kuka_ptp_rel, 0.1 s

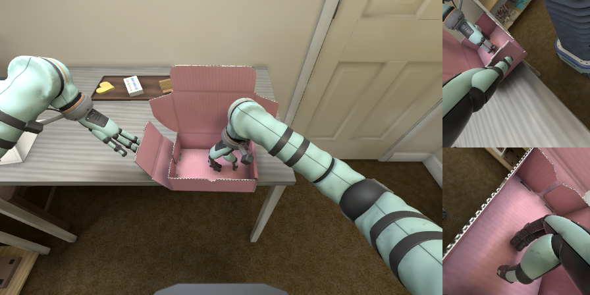R joints 57 21 -42 89 90 -107 14, 476 -16 822, -6 -29 -95, 19 94 -30, 35, tips 13 15 104, 18 63 105, 3 63 105. L joints 47 58 -21 97 127 -119 -13, 479 288 914, 0 26 -96, 0 96 26, 23, tips 47 -87 63, 22 -118 85, 4 -128 86. Torso joints 218. Base. Head 0 43. Camera 152 0 1334, 62 0 -79, 0 -100 0

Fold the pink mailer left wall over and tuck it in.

R: PTP_REL {A1 -0.01, A2 0.01, A3 -0.01, A4 0.05, A5 0.00, A6 -0.01, A7 0.04}
R: GRIP(47.1)
L: PTP_REL {A1 2.81, A2 -1.45, A3 -1.79, A4 -1.70, A5 0.27, A6 -0.68, A7 0.51}
L: GRIP(23.8)
